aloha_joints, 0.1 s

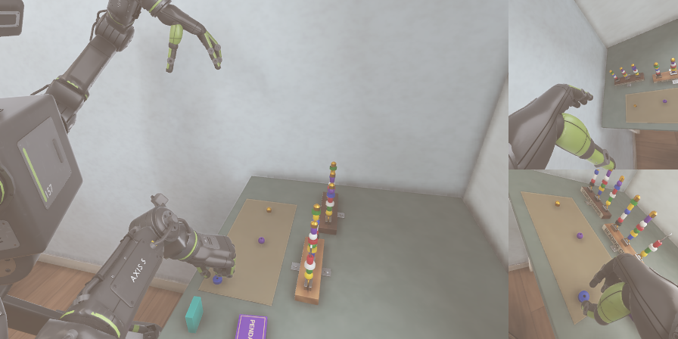R joints 66 59 -85 132 39 -64 74, 406 -145 39, -4 17 -98, 99 17 -1, 14, tips 15 27 124, 15 67 125, 7 44 74, -10 41 66, -22 39 60. L joints 137 39 -89 101 -81 96 -118, 425 141 438, 0 0 -100, -100 0 0, 96, tips 15 12 123, 21 -106 124, 4 -106 125, -13 -107 122, -28 -104 102. Torso joints 370. Base. Camera 393 -632 544, 19 86 -47, 97 -24 -4
[2.392, 0.684, -1.553, 1.759, -1.413, 1.672, -2.057, 1.00, 0.015, 0.012, 0.123, 0.021, -0.106, 0.124, 0.004, -0.106, 0.125, -0.013, -0.107, 0.122, -0.028, -0.104, 0.102, 1.146, 1.037, -1.477, 2.296, 0.681, -1.108, 1.299, 0.14, 0.015, 0.027, 0.124, 0.015, 0.067, 0.125, 0.007, 0.044, 0.074, -0.010, 0.041, 0.066, -0.022, 0.039, 0.060, 0.370, 0.000, 0.000, 0.000]

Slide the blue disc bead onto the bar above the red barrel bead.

[2.392, 0.684, -1.553, 1.760, -1.413, 1.671, -2.056, 1.00, 0.015, 0.012, 0.123, 0.021, -0.106, 0.124, 0.004, -0.106, 0.125, -0.013, -0.107, 0.122, -0.028, -0.104, 0.102, 1.113, 1.025, -1.503, 2.274, 0.624, -1.079, 1.317, 0.15, 0.015, 0.027, 0.124, 0.015, 0.067, 0.125, 0.007, 0.044, 0.074, -0.010, 0.041, 0.065, -0.021, 0.040, 0.059, 0.371, 0.000, 0.000, 0.000]
